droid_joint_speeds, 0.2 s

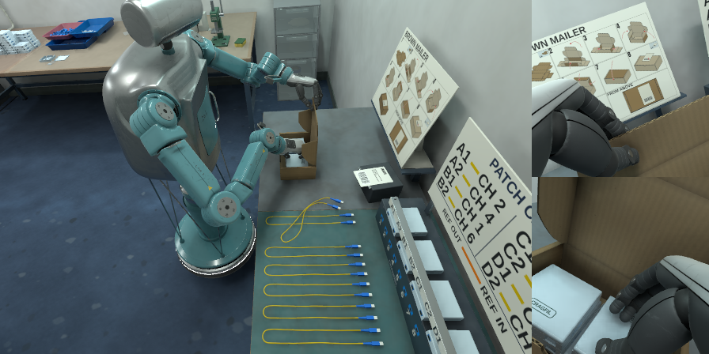R joints 43 34 -62 120 18 -67 74, 456 -38 861, 4 38 -92, 99 10 8, 31, tips 15 24 124, 21 69 125, 4 70 125. L joints 53 25 -48 123 16 -78 68, 532 30 1035, 33 -44 -84, -93 -1 -37, 0, tips 16 -38 124, 21 -51 125, 4 -50 124. Torso joints 293. Base. Camera 416 -858 1621, -7 68 -73, 100 2 -7

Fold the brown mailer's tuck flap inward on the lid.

[0.00, 0.00, 0.00, 0.01, 0.00, 0.00, 0.00, 0.71, 0.002, 0.007, 0.000, 0.000, -0.005, 0.001, 0.005, -0.021, -0.010, -0.13, 0.05, -0.07, 0.13, -0.31, 0.14, 0.03, 1.00, 0.000, 0.000, 0.000, 0.000, 0.000, 0.000, 0.000, 0.000, 0.000, 0.000, 0.000, 0.000, 0.00]
